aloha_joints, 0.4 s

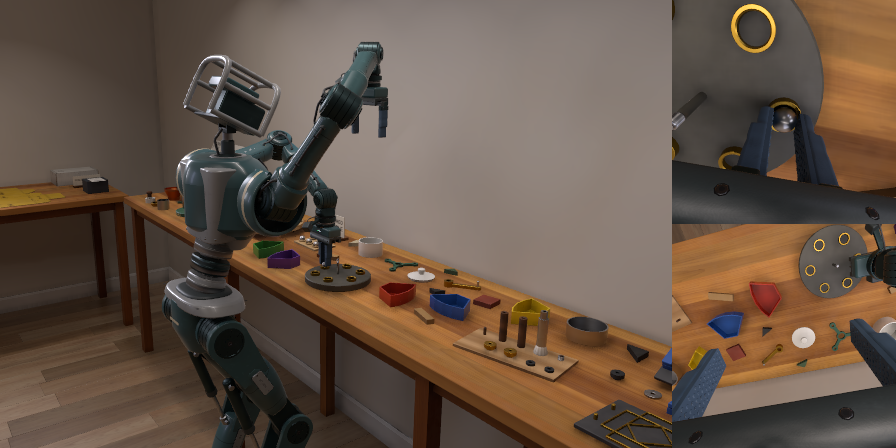R joints 164 35 -126 84 -36 111 -140, 351 -224 1349, 0 0 -100, 0 100 0, 110. L joints 106 10 -119 108 98 -61 92, 362 2 907, 0 0 -100, 0 100 0, 20. Torso joints 408. Base. Camera -735 -1585 1530, 56 79 -25, 81 -58 0
[1.848, 0.173, -2.073, 1.882, 1.714, -1.070, 1.600, 0.18, 2.861, 0.606, -2.198, 1.465, -0.625, 1.941, -2.438, 1.00, 0.408, 0.000, 0.000, 0.000]

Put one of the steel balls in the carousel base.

[1.842, 0.170, -2.078, 1.877, 1.712, -1.064, 1.599, 0.31, 2.861, 0.605, -2.197, 1.464, -0.624, 1.942, -2.438, 1.00, 0.408, 0.000, 0.000, 0.000]
